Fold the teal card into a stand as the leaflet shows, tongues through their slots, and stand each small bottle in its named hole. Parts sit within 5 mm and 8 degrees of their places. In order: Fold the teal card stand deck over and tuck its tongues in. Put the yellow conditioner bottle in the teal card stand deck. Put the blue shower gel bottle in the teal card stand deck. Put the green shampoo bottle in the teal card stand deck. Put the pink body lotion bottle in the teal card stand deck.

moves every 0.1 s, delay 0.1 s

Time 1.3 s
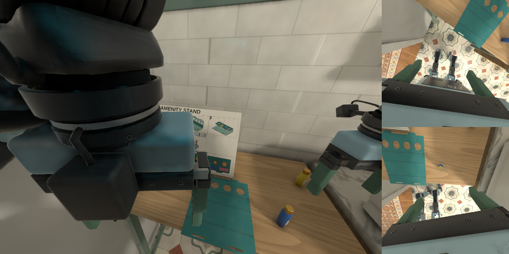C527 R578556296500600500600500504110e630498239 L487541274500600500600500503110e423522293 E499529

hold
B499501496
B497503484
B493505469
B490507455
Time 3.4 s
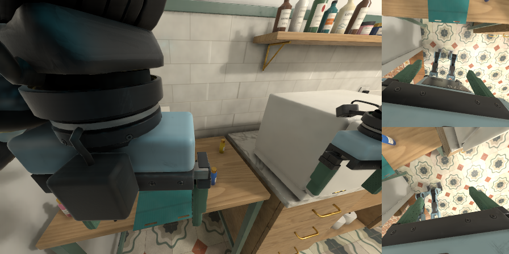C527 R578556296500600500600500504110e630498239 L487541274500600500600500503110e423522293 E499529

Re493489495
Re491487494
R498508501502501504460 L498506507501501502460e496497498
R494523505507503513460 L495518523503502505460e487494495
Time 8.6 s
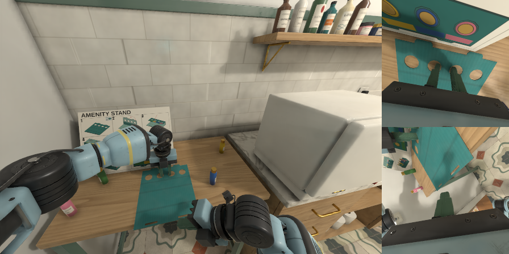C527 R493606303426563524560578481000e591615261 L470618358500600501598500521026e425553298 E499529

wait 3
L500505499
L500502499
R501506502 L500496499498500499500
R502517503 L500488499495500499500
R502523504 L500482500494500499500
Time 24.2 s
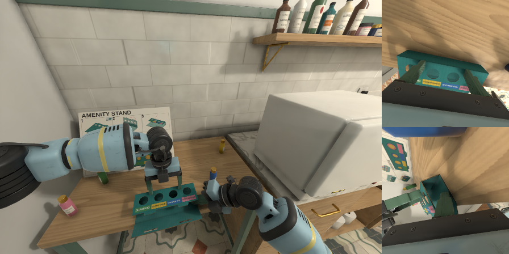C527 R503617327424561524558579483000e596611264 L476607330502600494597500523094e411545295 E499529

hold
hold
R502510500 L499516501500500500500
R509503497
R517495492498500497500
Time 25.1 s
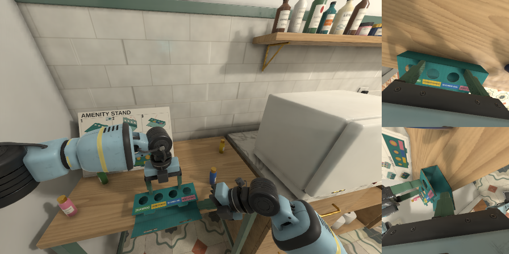C527 R509610316427564523562576482000e603609261 L476607330502600496597499523095e410545294 E499529

R498495470497499492500
R498499473497498492500
R498506481497498493500
R498514490498499495500
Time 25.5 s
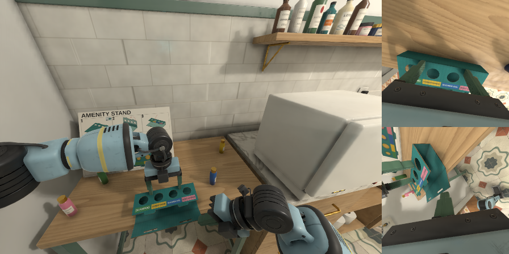C527 R509610304435573519571568480000e603608262 L476607330502600496597499523095e411545294 E499529

R498519497
R499519503
R499512508
R497503513
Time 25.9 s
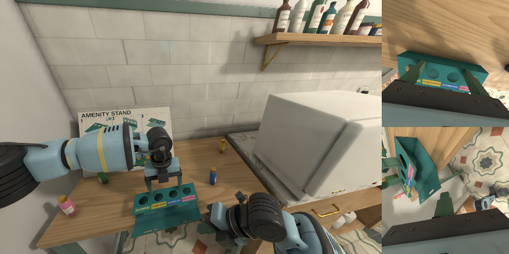C527 R508616304436575518572567480000e603610260 L476607330502600496597499523095e410545294 E499529

R497496514
R497491513
R497491515
R496493518
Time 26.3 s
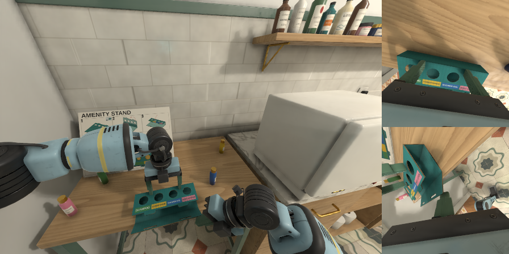C527 R507613310436575518572567480000e600608264 L476607330502600496597499523095e410545294 E499529

R496495516
R497497513
hold
R499501505
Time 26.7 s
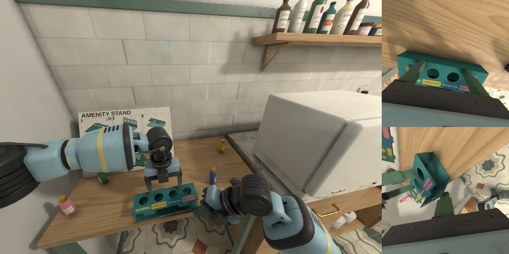C527 R506611314436575518572567480000e598607267 L476607330502600496597499523095e410545294 E499529

hold
hold
R499501506500500501500 L499516501499501500500
R498501508501500503500 L499516501500501500500
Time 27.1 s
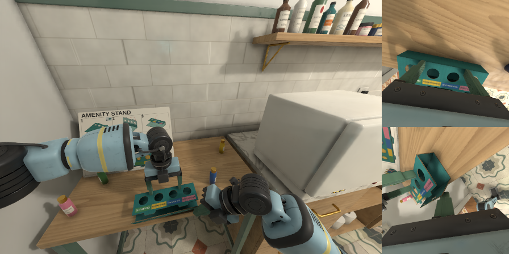C527 R506611314435574518572567480000e598607268 L476607331501600496597500523095e410545294 E499529

R498501509501500505500
R498502509501501506500 L499516500500501500500
R498502510502501506500 L499516500500501500500
R498502509502500506500 L499515500501501500500
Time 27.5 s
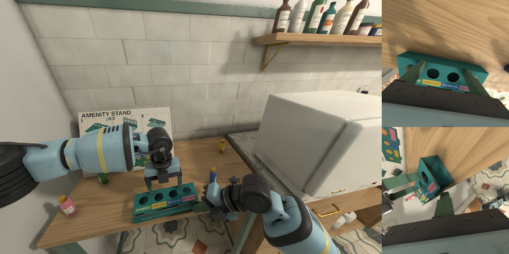C527 R505611317429568519566573482000e598609265 L476607331501600498597500523095e410544294 E499529

R499502508502500505500 L499515501501500500500
R499503507501501503500 L499515501501500500500
R499503506500501502500 L499515501500501500500
hold
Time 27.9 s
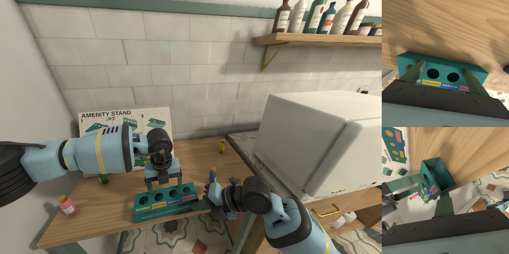C527 R504611318426564520561577483000e598610263 L476607331500600501597500523095e410544294 E499529

hold
R503487495501501499540 L499497500
R507475485502501499540 L499478500
R515471481504501495540 L498454501
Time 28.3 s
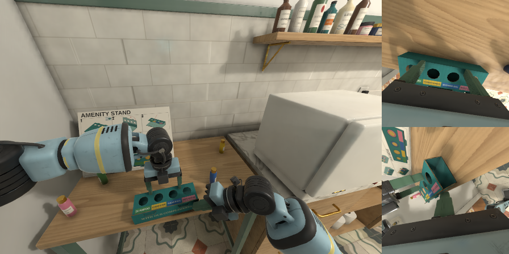C527 R506606315426564521562577484013e601608263 L476603330500600500597500523095e410542293 E499529

R523476483506502491529 L496440499e496469495
R530479492509503486500e519478511 L493438499e497466494
R534482503511503481500e518472517 L491439500
R536483517512503477500 L490439501
